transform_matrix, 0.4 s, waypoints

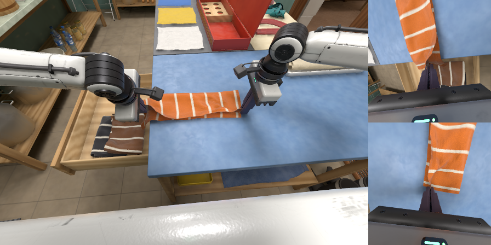R 465 -253 818, 11 0 -99, 99 -7 11, 2. L 488 108 834, 44 -3 -90, -90 7 -44, 2. Base. Head -5 56. Camera 140 -6 1247, 56 -5 -83, -9 -100 0
right matrix: 0.068 0.992 0.106 0.465 0.998 -0.069 -0.002 -0.253 0.006 0.106 -0.994 0.818; gripper: 0.002
left matrix: -0.073 -0.897 0.436 0.488 -0.997 0.067 -0.030 0.108 -0.002 -0.437 -0.900 0.834; gripper: 0.002
base: 0.000 0.000 0.000
head: -0.087 0.977

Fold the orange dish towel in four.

right matrix: 0.070 0.992 0.102 0.465 0.998 -0.070 -0.011 -0.259 -0.004 0.103 -0.995 0.815
left matrix: -0.074 -0.896 0.437 0.487 -0.997 0.068 -0.031 0.102 -0.002 -0.438 -0.899 0.833
